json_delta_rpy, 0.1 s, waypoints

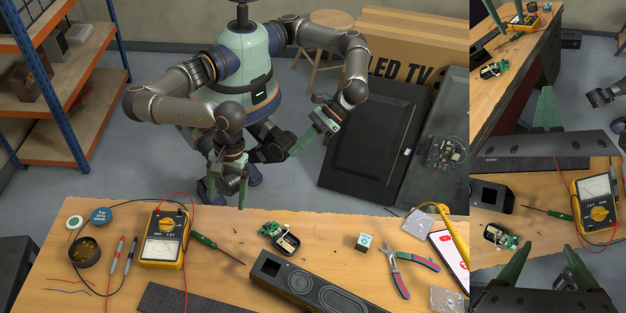R 478 -435 824, 13 -17 -98, -89 -45 -4, 68. L 462 -176 801, -20 -70 -69, -94 33 -7, 0. Camera 868 -744 1521, -51 44 -74, 65 76 0

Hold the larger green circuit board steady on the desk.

{"right": {"position": {"x": 21.9, "y": 25.2, "z": -9.5}, "rotation": {"roll": -3.0, "pitch": -1.7, "yaw": 16.7}}, "left": {"position": {"x": 13.5, "y": -29.8, "z": -10.9}, "rotation": {"roll": -9.2, "pitch": 1.6, "yaw": 11.7}, "grip": 0.02}}
